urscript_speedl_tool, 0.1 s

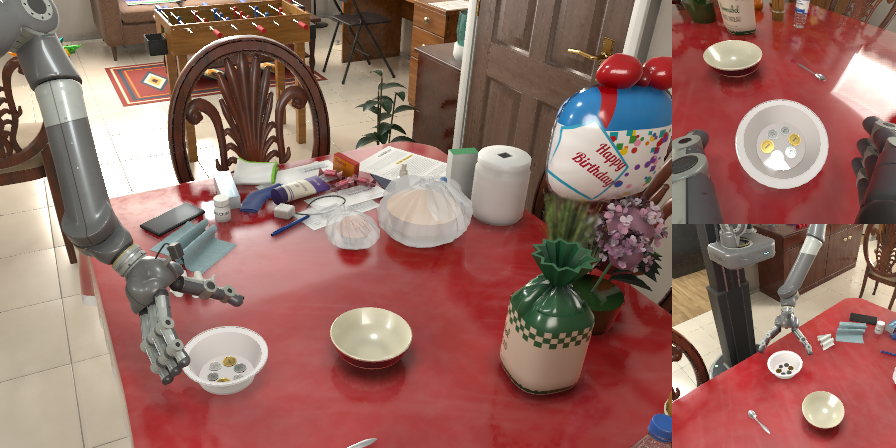R -220 751 889, 74 60 -31, -35 -5 -94, 152, tips 0 -108 166, 30 106 168, 0 106 168, -30 106 168. Camera 839, 1 51 86, 100 -1 0

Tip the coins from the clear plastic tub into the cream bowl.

speedl(in_tool([-0.046, 0.003, 0.103, 0.00, 0.00, 0.00]), a=5)
rq_move(0)
set_thumb([0.000, 0.010, 0.010])
set_index([0.000, -0.010, 0.010])
set_middle([0.000, -0.010, 0.010])
set_ring([0.000, -0.010, 0.010])
